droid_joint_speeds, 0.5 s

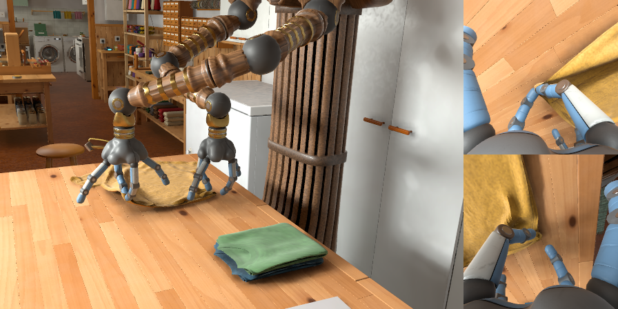R joints -4 65 -98 87 65 -81 -20, 485 237 887, 0 0 -100, -43 91 0, 35, tips 0 -27 178, 140 0 161, 0 27 179, -140 0 161. L joints 32 78 -108 71 83 -70 138, 790 216 914, 0 0 -100, 11 -99 0, 0, tips 0 0 172, 140 0 160, 2 -17 176, -138 0 161. Torso joints 473. Base. Camera 1242 1494 1440, -52 -80 -28, -84 54 3

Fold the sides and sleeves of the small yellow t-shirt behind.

[-0.07, 0.00, -0.01, -0.08, 0.01, 0.04, 0.00, 0.82, 0.000, 0.000, 0.000, 0.000, 0.000, 0.000, 0.000, 0.000, 0.000, 0.000, 0.000, 0.000, 0.00, 0.00, 0.00, 0.00, 0.00, 0.00, 0.00, 1.00, 0.000, 0.000, 0.000, 0.000, 0.000, 0.000, 0.000, 0.000, 0.000, 0.000, 0.000, 0.000, 0.000, 0.000, 0.000, 0.000]
